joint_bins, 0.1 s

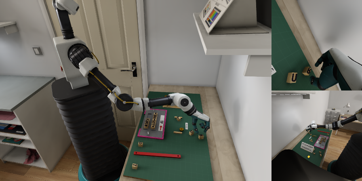R joints 25 37 60 10 -54 5, 497 -629 68, -12 -31 -94, 93 -37 1, 17, tips 15 24 124, 16 69 125, 6 43 74, -10 41 66, -21 39 60. Torso joints 459. Base. Camera -90 -1103 789, 34 78 -52, 89 -45 -9

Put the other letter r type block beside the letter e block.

128 128 127 127 128 129 45 128 128 128 128 128 128 128 128 128 128 128 128 128 128 128 128 128 128 128
